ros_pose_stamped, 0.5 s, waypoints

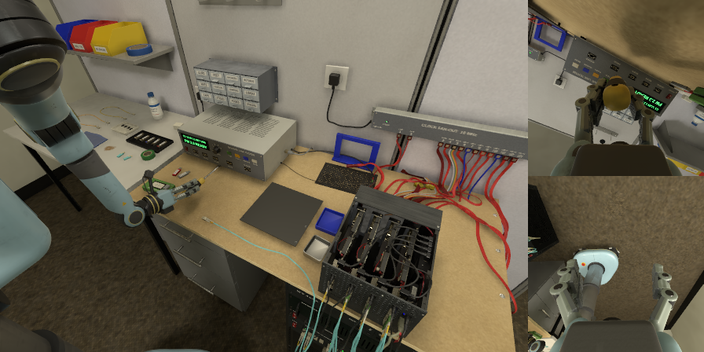R 507 -241 943, -5 0 -100, 0 -100 0, 104. L -179 556 812, 12 97 -23, -91 1 -42, 32. Camera 423 132 1419, -42 63 -65, 86 51 -6
right_pose: {position: {x: 0.5066, y: -0.2409, z: 0.9425}, orientation: {x: 1.000, y: 0.000, z: -0.027, w: 0.001}}
right_gripper: {position: 0.1040}
left_pose: {position: {x: -0.1788, y: 0.5564, z: 0.8117}, orientation: {x: -0.639, y: 0.458, z: 0.297, w: 0.542}}
left_gripper: {position: 0.0318}

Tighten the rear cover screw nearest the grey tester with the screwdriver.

right_pose: {position: {x: 0.5068, y: -0.2408, z: 0.9428}, orientation: {x: 1.000, y: 0.000, z: -0.028, w: 0.001}}
left_pose: {position: {x: -0.1216, y: 0.5689, z: 0.8252}, orientation: {x: -0.737, y: 0.240, z: 0.193, w: 0.602}}
left_gripper: {position: 0.0000}
